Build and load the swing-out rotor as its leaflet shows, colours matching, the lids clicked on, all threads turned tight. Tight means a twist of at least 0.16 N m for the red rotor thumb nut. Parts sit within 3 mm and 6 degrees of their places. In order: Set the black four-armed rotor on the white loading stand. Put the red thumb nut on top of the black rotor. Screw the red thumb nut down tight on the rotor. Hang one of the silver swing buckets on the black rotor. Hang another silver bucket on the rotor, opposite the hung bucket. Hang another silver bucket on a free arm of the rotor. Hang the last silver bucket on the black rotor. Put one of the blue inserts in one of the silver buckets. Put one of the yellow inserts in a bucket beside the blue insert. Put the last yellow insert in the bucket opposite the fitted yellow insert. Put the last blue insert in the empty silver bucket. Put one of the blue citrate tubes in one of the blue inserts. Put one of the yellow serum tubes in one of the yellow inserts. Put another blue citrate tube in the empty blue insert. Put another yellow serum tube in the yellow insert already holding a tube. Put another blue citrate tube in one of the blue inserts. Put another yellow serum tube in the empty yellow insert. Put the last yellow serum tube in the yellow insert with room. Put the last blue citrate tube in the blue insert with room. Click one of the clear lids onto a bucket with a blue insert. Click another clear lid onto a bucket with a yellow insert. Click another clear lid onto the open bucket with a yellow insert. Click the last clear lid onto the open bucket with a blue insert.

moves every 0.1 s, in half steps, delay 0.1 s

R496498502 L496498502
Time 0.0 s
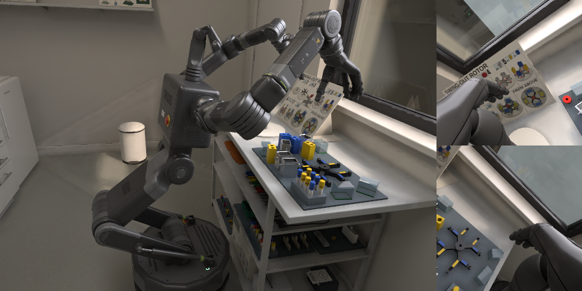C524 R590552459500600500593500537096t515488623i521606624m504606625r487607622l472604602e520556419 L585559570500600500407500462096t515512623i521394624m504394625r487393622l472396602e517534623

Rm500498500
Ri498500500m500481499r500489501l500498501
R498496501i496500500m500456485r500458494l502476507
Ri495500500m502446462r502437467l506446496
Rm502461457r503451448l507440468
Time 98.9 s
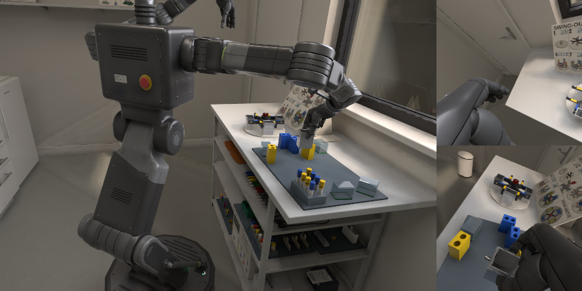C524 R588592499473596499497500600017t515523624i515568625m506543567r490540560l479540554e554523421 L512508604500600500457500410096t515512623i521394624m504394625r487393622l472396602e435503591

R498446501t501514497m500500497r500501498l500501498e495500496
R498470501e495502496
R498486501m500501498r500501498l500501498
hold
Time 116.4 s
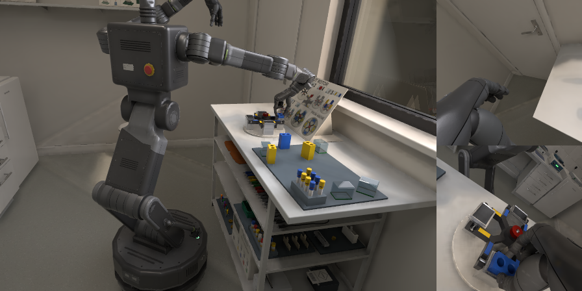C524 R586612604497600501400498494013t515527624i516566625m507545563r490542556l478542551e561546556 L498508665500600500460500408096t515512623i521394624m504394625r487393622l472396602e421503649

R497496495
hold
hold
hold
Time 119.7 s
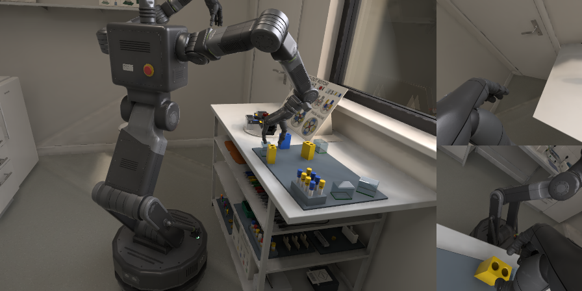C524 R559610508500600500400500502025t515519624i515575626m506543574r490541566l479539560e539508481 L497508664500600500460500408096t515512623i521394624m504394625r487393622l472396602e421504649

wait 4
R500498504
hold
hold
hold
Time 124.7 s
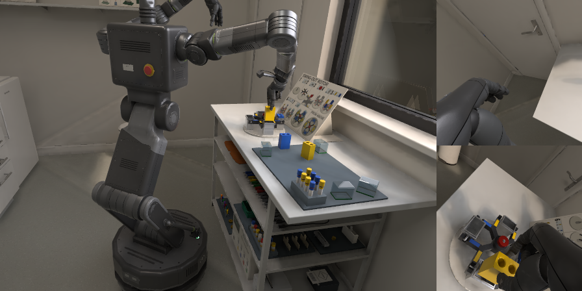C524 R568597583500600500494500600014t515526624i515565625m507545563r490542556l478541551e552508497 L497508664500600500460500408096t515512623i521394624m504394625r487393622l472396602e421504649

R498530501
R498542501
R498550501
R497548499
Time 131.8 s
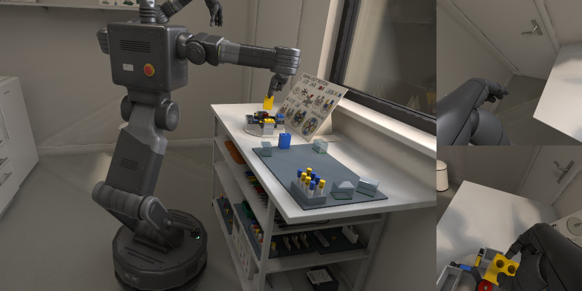C524 R568590616472596500501500600013t515527624i515566625m507545563r490543556l478541551e561543515 L498508664500600500460500409096t515512623i521394624m504394625r487393622l472396602e421504649

R472534568502478499500
R480536540500486500500
R490526516
hold
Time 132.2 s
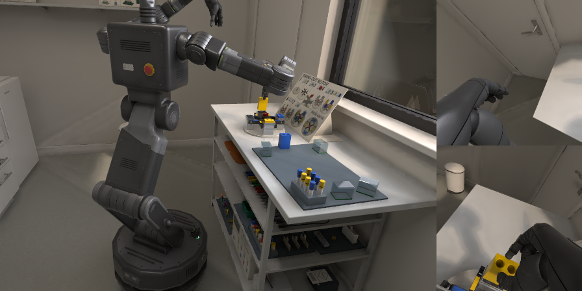C524 R565596624472596497493500600013t515527624i515566625m507545563r490543556l478541551e560554527 L497508665500600500460500408096t515512623i521394624m504394625r487393622l472396602e421504650

R496502497
hold
hold
hold
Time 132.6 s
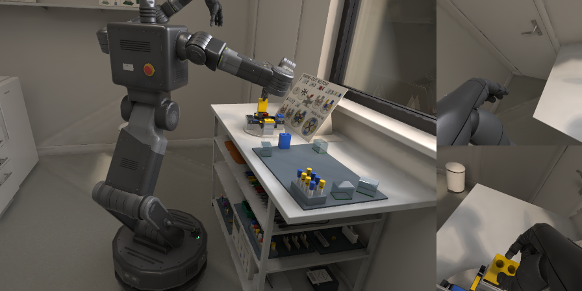C524 R565597623472596498493500600013t515527624i515566625m507545563r490543556l478541551e560555527 L498508664500600500460500409096t515512623i521394624m504394625r487393622l472396602e421503649

hold
hold
R498496496
hold
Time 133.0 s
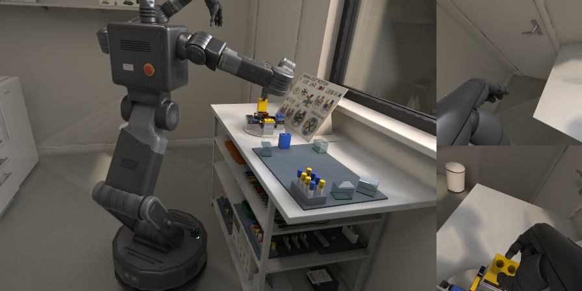C524 R565597623472596498493500600013t515527624i515566625m507545563r490543556l478541551e560555526 L498508665500600500460500408096t515512623i521394624m504394625r487393622l472396602e421503649

hold
hold
R497500499500500496500
R496506497500502491500
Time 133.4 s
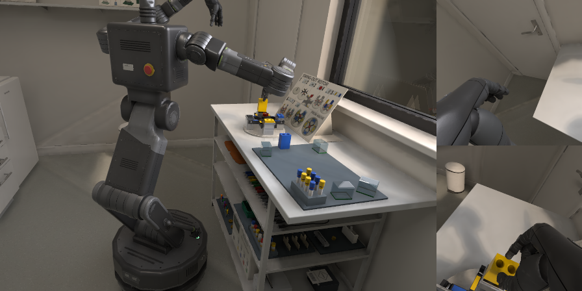C524 R565597623473596498493500600013t515527624i515566625m507545563r490543556l478541551e560554526 L498508665500600500460500408096t515512623i521394624m504394625r487393622l472396602e421503649

R496518497
R496528497
R497540499
R497546499
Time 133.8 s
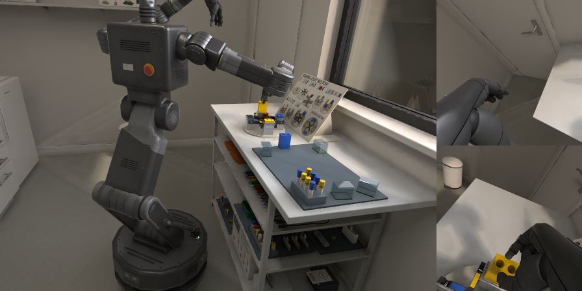C524 R565602623476597498494501600013t515527624i515566625m507545563r490543556l478541551e560556526 L497508665500600500460500408096t515512623i521394624m504394625r487393622l472396602e421503649

R497544499
R497534499
R497522499
R497514499
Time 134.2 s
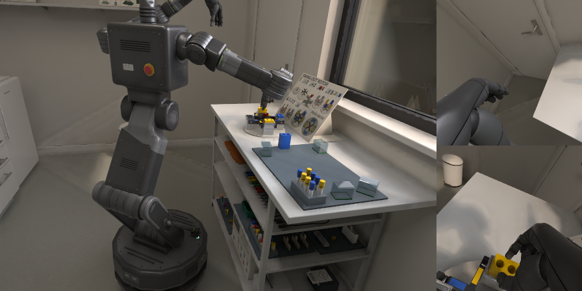C524 R565611623476597498494501600013t515527624i515566625m507545563r490543556l478541551e559559526 L498508665500600500460500408096t515512623i521394624m504394625r487393622l472396602e421503649

hold
R497500499
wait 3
Rt500506499i501494499
R497498499t501500500i500499500
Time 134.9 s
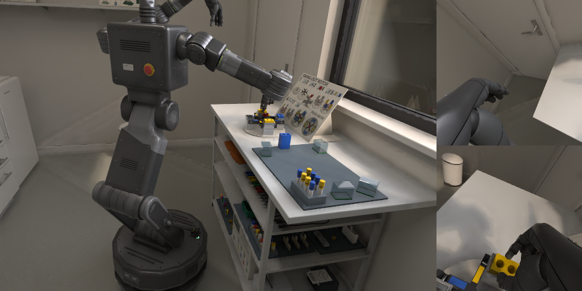C524 R565612623476597498494501600013t515527624i515566625m507545563r490543556l478541551e559559526 L498508665500600500460500408096t515512623i521394624m504394625r487393622l472396602e421503649

R497500499t500499500i500501500
R497498499t500499500i500501500
R497486499t500498500i500502500
R498470496t500497500i500503500
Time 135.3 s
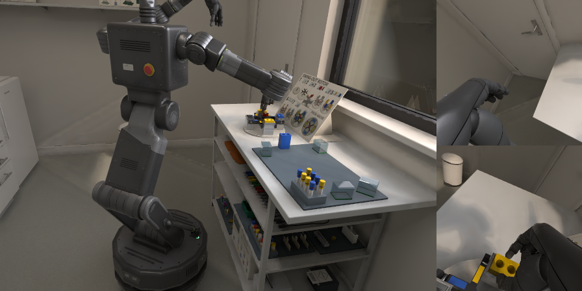C524 R565612623476597498494501600016t515525624i515568626m507545563r490543556l478541551e559559526 L498508665500600500460500408096t515512623i521394624m504394625r487393622l472396602e421503649

R500454487499498498500t500494500i500507500m500499504r500500503l500499503
R502448470500498496500m500498507r500499504
R508462440502498495500m500499507r500498507l501498506
R513482410501496493500m500500506l501499504
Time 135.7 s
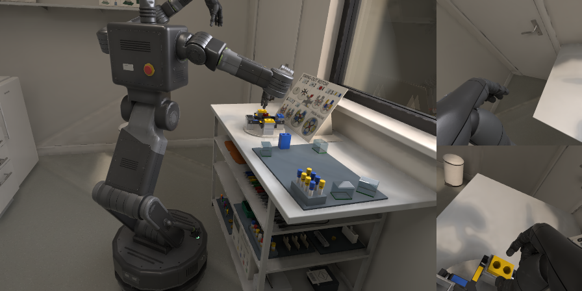C524 R566604619478597498493500600024t515520624i515574626m507543568r490542559l478540554e560551520 L498508665500600500460500408096t515512623i521394624m504394625r487393622l472396602e421503649

R515494389501494493500m500501504r500500503l500500503
R514496383502492490500r500500502l500500502
R519496374501492488500m500500502r500500502e484316461
R526498361500494487500
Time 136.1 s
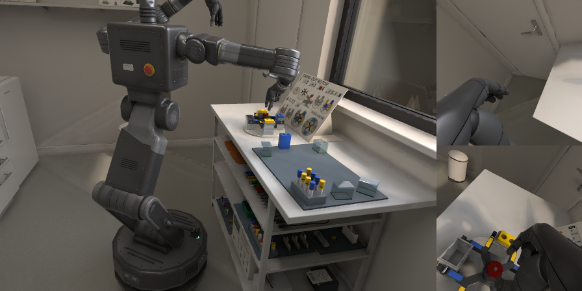C524 R569603597484599498488500599025t515519624i515575626m507544573r490541564l478539558e559520507 L498508664500600500460500409096t515512623i521394624m504394625r487393622l472396602e421504649

R529500350503494487500r500500501l501500501
R526506345503492487500
R522516350503492487500
R521524357501492488500
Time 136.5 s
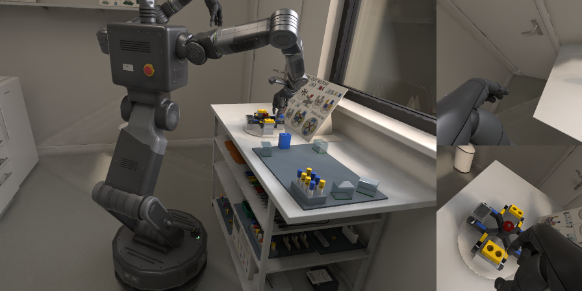C524 R576604568493600499484500599025t515519624i515575626m507543574r490541565l479539559e550505497 L497508665500600500460500408096t515512623i521394624m504394625r487393622l472396602e421504649

R516526382500494491500
R513524406501494493500
R507518443
R503512471
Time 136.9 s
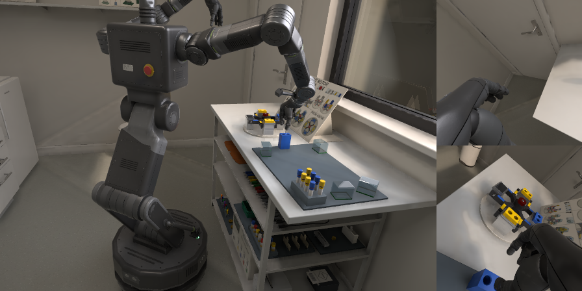C524 R580609545500600501480499598025t515519624i515575626m507543574r490541566l479539559e546505490 L497508664500600500460500408096t515512623i521394624m504394625r487393622l472396602e421504649

R500506491497498499500
hold
hold
hold
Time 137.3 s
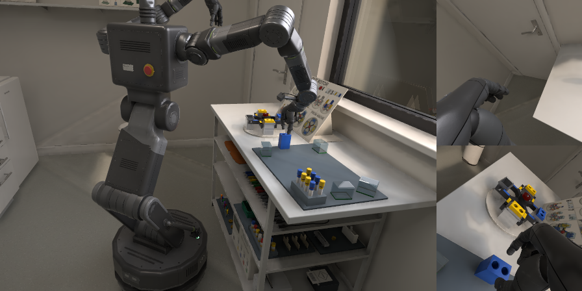C524 R580610543500600500479500598025t515519624i515575626m507543574r490541566l479539559e546505490 L497508664500600500460500408096t515512623i521394624m504394625r487393622l472396602e421504649

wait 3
R497500504
hold
R498498501
hold
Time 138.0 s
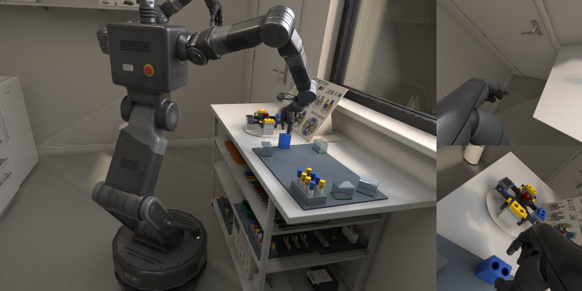C524 R580610544500600500479500598025t515519624i515575626m507543574r490541566l479539559e546505490 L497508664500600500460500408096t515512623i521394624m504394625r487393622l472396602e421504649

hold
R498500501
R498504501
R498510501
R498516501t500503500i500496500
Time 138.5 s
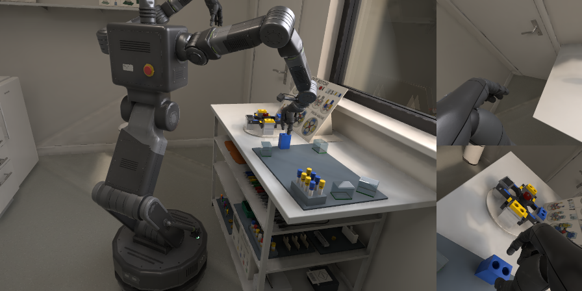C524 R580612544500600500479500598025t515519624i515575626m507543574r490541566l479539559e547506490 L497508664500600500460500408096t515512623i521394624m504394625r487393622l472396602e421504649

R498518501t500505500i500494500
R498518501i500494500
R498512501t500504500i500494500
R497508499t500504500i500494500
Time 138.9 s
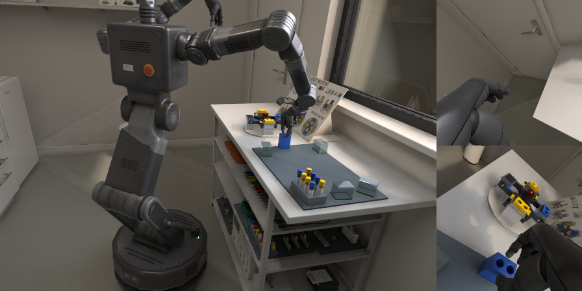C524 R580615544500600500479500598017t515524624i515568626m507543574r490541566l479539559e548508491 L497508664500600500460500408096t515512623i521394624m504394625r487393622l472396602e421504649

Rt500504500i500494500
Rt499500500i500498499
R498498501t500504499i501494498m499500499
Rt501509498i502490497m500500497r500500497l500500498
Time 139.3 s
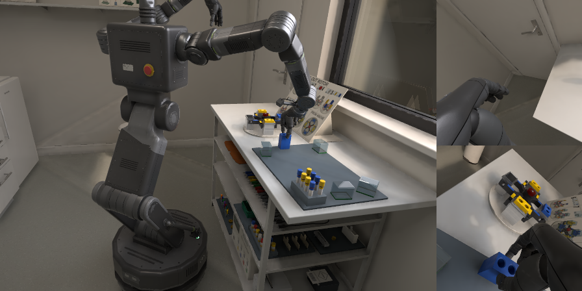C524 R580616543500600500479500598015t515525625i515565625m506543574r490541566l479539559e548509491 L497508664500600500460500408096t515512623i521394624m504394625r487393622l472396602e421504649

Rt501512497i501489497
R496492502i501489497m500500497r500500497l501500497
R496482505500498500500m500500497r500500497
R491462513500492500500m500500497l501501498
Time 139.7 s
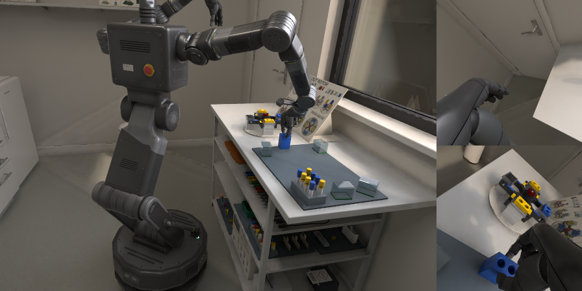C524 R580614544500600500478500598013t515526624i515565625m507544570r490541561l479539556e548508491 L498508664500600500460500408096t515512623i521394624m504394625r487393622l472396602e421504649

R481438530500480500500m500500497r500500497l500501498
R469418549502464499500e489470501
R457406569500450500500m500500497r500501497l500500498e496474509
R447412585500440500500
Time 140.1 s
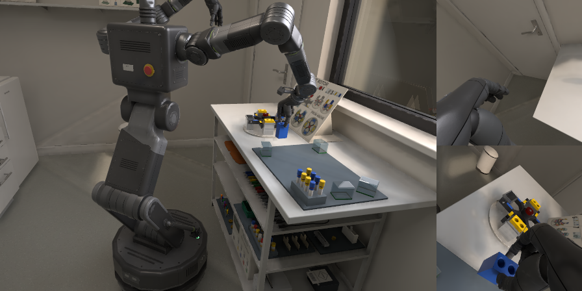C524 R575600553500600500458500591013t515526624i515565625m507544567r490541559l479540554e546502492 L497508664500600500460500408096t515512623i521394624m504394625r487393622l472396602e421504649

R441426595500432500500m500500497r500501498l500501498
R439448601501428502500
R438470603501428502500
R440488602501430502500m500501498r500501499l500501499
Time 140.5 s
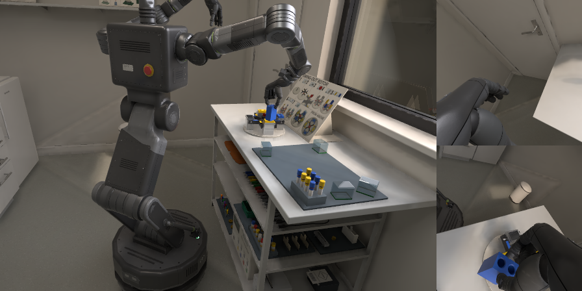C524 R563590572500600500420500560013t515526624i515565625m507544564r490542557l478541552e553508499 L497508664500600500460500408096t515512623i521394624m504394625r487393622l472396602e421504649

R440494598501430502500
R443496594500432500500e543686584
R445498591502436499500
R449504585502442499500
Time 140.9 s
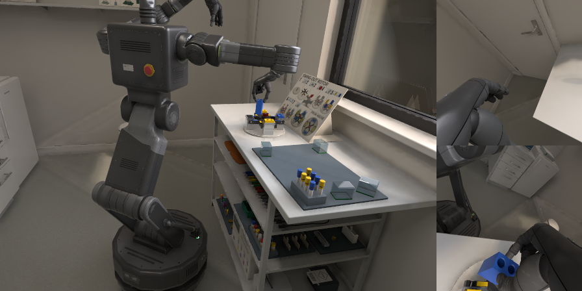C524 R552589591499600500402499518014t515526624i515565625m507545562r490542556l478542551e562540516 L498508664500600500460500409096t515512623i521394624m504394625r487393622l472396602e421504649

R458520567500454500500
R468530543499468498500
R481532521499482498500
R492522506
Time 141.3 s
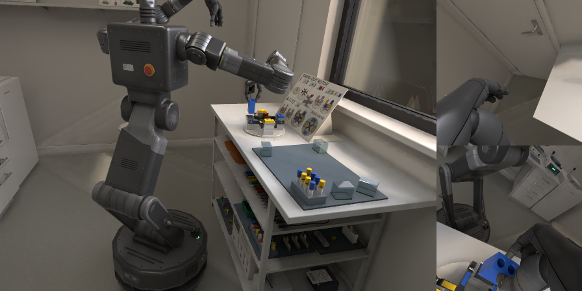C524 R546595601500600500400500493014t515526624i515565625m507545562r490542556l478542551e561555532 L497508665500600500460500408096t515512623i521394624m504394625r487393622l472396602e421504649

R497510499
hold
hold
hold
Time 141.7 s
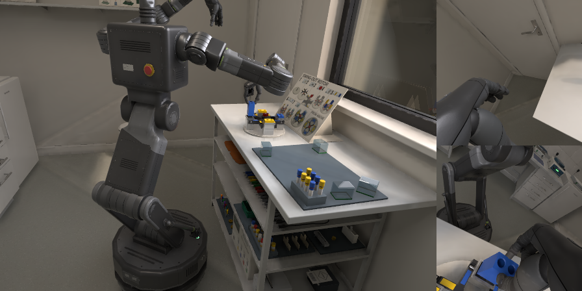C524 R546596601500600500400500493014t515526624i515565625m507545562r490542556l478542551e561555532 L498508664500600500460500409096t515512623i521394624m504394625r487393622l472396602e421504649

hold
hold
R496496497
hold
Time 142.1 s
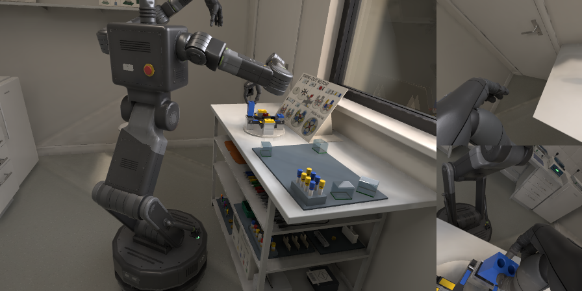C524 R546596601500600500400500493014t515526624i515565625m507545562r490542556l478542551e561555532 L498508665500600500460500408096t515512623i521394624m504394625r487393622l472396602e421504649

hold
hold
R497502499502498499500
R497508499
R497520499
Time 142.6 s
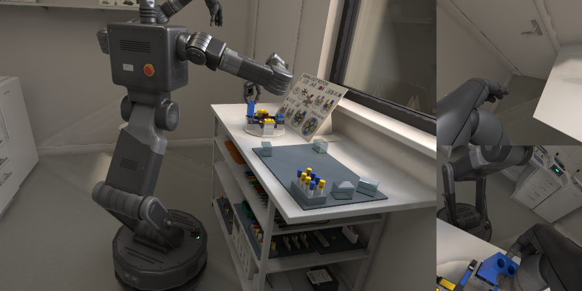C524 R546597601500600501400500492014t515526624i515565625m507545562r490542556l478542551e561555532 L498508665500600500460500408096t515512623i521394624m504394625r487393622l472396602e421504649

R497530499
R497542499
R497548499
R497546499
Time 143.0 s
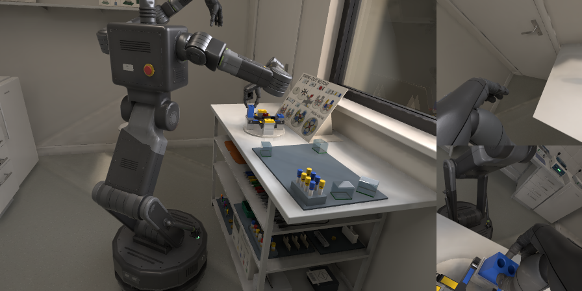C524 R546604601500600500400500492014t515526624i515565625m507545562r490542556l478542551e560558532 L498508665500600500460500408096t515512623i521394624m504394625r487393622l472396602e421504649

R497538499
R497526499
R497516499
R497506499
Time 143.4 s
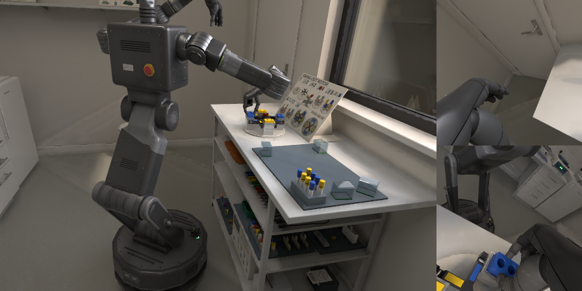C524 R546612601500600501400500492014t515526624i515565625m507545562r490542556l478542551e559560532 L498508665500600500460500408096t515512623i521394624m504394625r487393622l472396602e421504649

hold
hold
R497498499t500509498i501492498
Rt500503499i500497499
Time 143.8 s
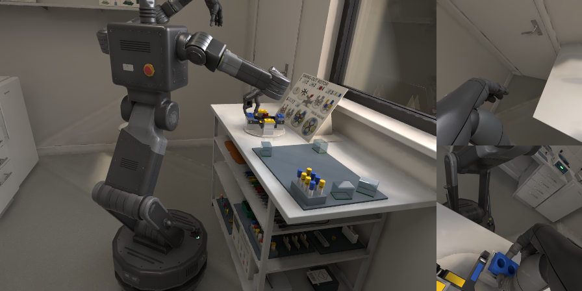C524 R546612601500600501400500492014t515526624i515565625m507545562r490542556l478542551e559560532 L498508665500600500460500408096t515512623i521394624m504394625r487393622l472396602e421504649

R497500499t500499500i500501500
R497498499t500499500i500501500
R497486499t500498500i500502500
R498470496t500501500i500499500
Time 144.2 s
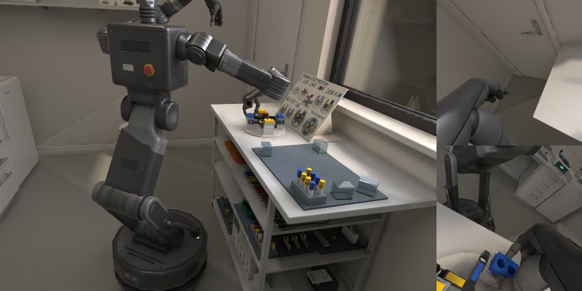C524 R546612601500600501400500492017t515524624i515567625m507545562r490542556l478542551e559560532 L498508665500600500460500408096t515512623i521394624m504394625r487393622l472396602e421504649

R500456487502498499500
R503454471500494500500t500503500i501500500m500499504r500498502l500499501
R513466442500490500500t500502500i500501500m500498507r500499504l501498505
R519484414500486500500t500501500m500499509l500499503
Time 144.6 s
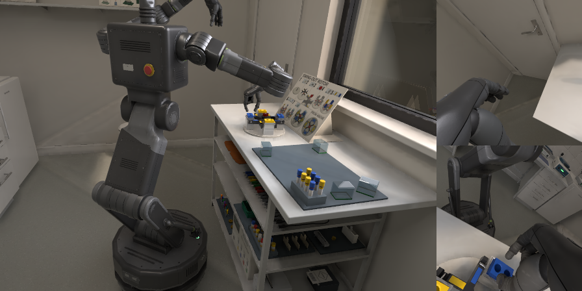C524 R547604596500600501401500489014t515526624i515567625m507543566r490541558l478541553e561554527 L497508665500600500460500408096t515512623i521394624m504394625r487393622l472396602e421504649

R527494385500482500500m500498504r500499506l501499505
R531498367498478501500m500500502r500499505l501499504
R533498358498476501500m499500502r500499505
R532498356498474501500r500500502l500500502
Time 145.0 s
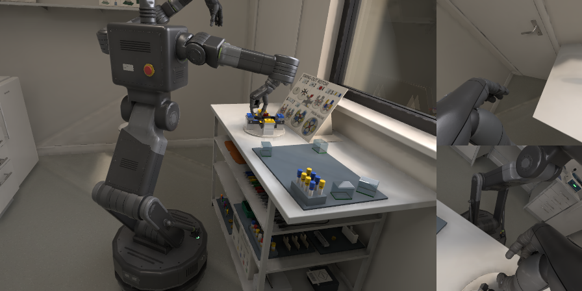C524 R554604571500600501403500475013t515526624i515567625m507542571r490540565l479539558e561534510 L498508664500600500460500409096t515512623i521394624m504394625r487393622l472396602e421504649

R535496357500474500500r500500501l500500501
R535496357500476500500m500501501
R535496354500476500500m500501501
R534498355498476501500m500501501
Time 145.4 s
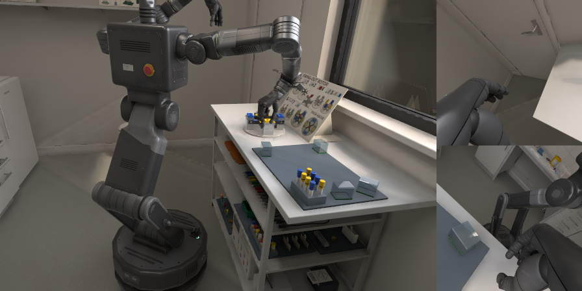C524 R561604542500600501409500459014t515526624i515567625m506543573r490540566l479539559e555507504 L497508665500600500460500408096t515512623i521394624m504394625r487393622l472396602e421504649

R536498356500474500500m500501501
R535498354500474500500e473456482
R535496357499474498500
R535498357497474499500
